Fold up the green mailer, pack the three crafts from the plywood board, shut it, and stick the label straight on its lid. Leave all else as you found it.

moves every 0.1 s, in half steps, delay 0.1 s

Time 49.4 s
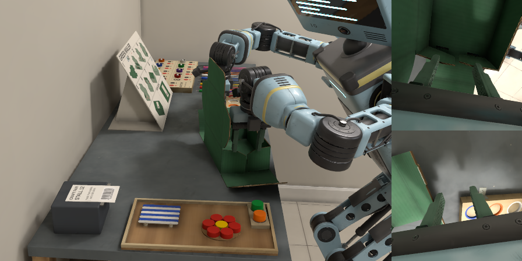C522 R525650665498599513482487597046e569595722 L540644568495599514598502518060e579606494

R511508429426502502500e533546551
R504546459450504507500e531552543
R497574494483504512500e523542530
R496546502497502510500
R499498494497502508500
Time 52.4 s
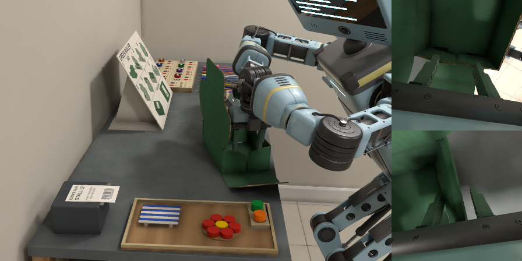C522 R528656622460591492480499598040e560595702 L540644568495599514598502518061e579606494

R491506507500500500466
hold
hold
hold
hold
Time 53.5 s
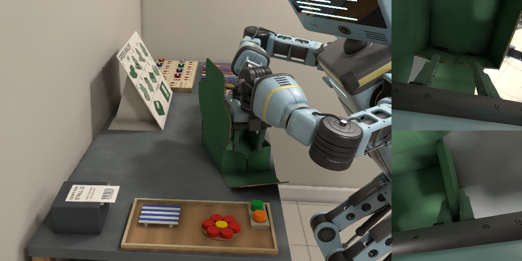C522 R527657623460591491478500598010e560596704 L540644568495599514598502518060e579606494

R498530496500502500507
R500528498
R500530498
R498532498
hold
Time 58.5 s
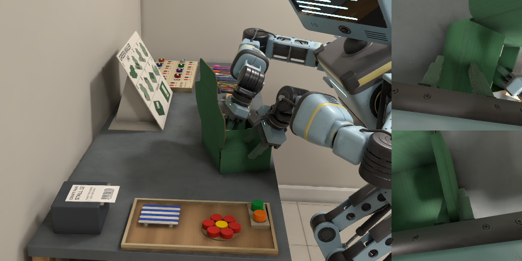C522 R527660623461592492480500598009e559598703 L540642568455582535481453586046e597606479

L489522511455500497500
L490532501463500496500
L491540495469500493500
L493540491473500493500e470496537
L495538486479500494500e481498526
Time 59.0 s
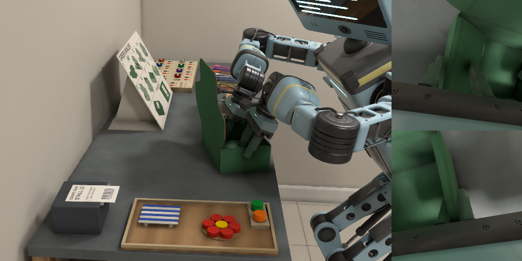C522 R527660623461592492480500598009e559598703 L538648572458591501479489597046e577603496

L498534482488500497500
L500526482
hold
hold
hold
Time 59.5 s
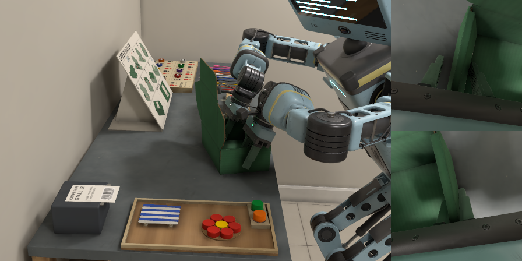C522 R527660623461592492479500598009e559598703 L538656569460591492479500598046e575604498

L495504494500500500460
L493506493500502500460
L495508492500500500461
L497510488
hold
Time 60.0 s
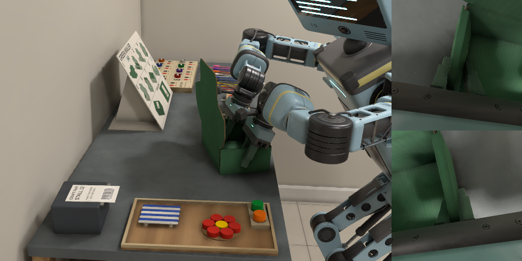C522 R527660622461592492480500598009e559598702 L537656569460591494480498598023e576604497

hold
hold
hold
hold
hold
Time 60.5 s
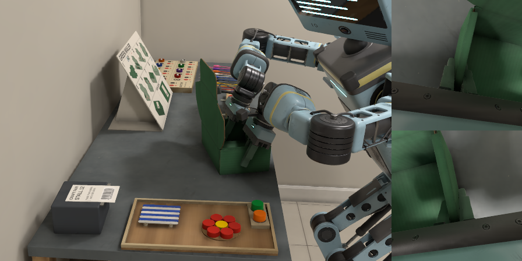C522 R527660622461592492480500598009e559598703 L537656568460591492479499598009e576604497

L496520500500500500497
L496528502
L496534502
L496540502500500498507
L498544502
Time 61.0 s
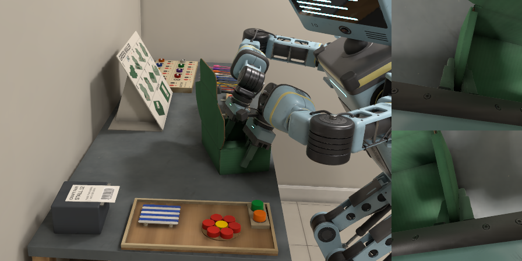C522 R527660622461592492480500598009e559598703 L537656568459591492480500598009e576604497

L496532500
L496530500
L496532500
L496532500
L496532500
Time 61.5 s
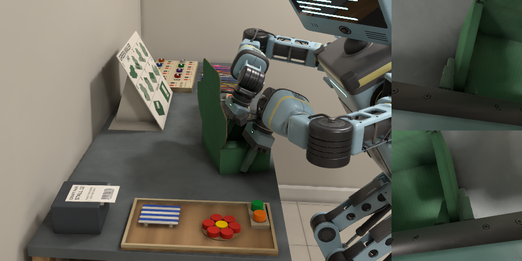C522 R527660622461592492480500598009e559598703 L537660568461592492480500598010e576606497

hold
hold
hold
R498506502500500502527 L498516500500500502540
R500500500 L502504500500500500540
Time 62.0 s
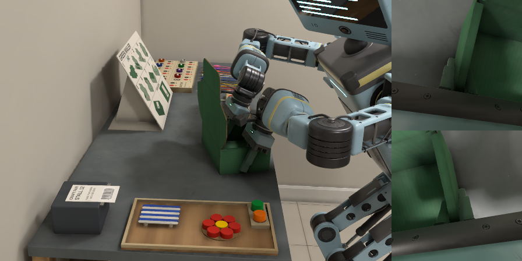C522 R527660622461592492480500598009e559598703 L537660568461592492480500598009e576606497

R500500500500500502500 L502502500500500502540
R500492500500500500500 L502494500500500502540
R504450504503500494500 L506452499502500496540e504466498
R509404507505500487500 L510404499503502488540
R516386518502500484500 L525388487504502481536
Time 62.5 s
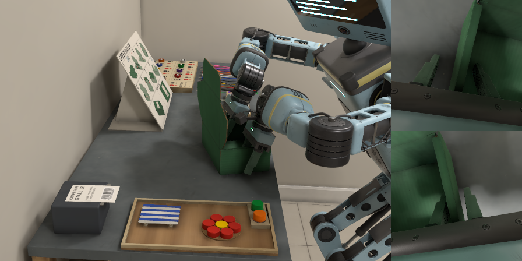C522 R527656623464593492480500598033e560595703 L538656568464593493480500598068e577603497

R518394534498500480500 L543404469504500478500
R518412558494500481500 L561436444504500478500
R518430583490500481500e542484578 L568466419504502479500
R518436593486502479500e551494589 L538486400503506486500
R513438589482506478500e548504578 L499496388501510494500
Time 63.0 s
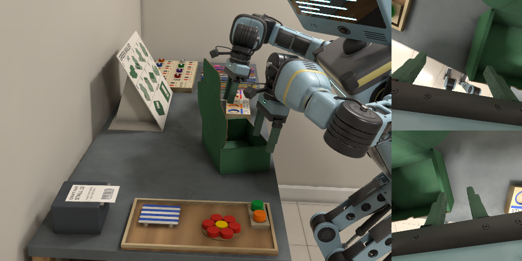C522 R532629636480597489480507598036e567585715 L551634556482598497481499598104e588595487

R496454561481522470500e526506542 L472504382500512500500
R481468528480538460500e503504506 L458506386500514502500
R470480505480546458500e489506487 L434510404500512502500
R465484495482548458500e484506480 L410514425498510504500
R465486490482548460500 L392516449498508504500
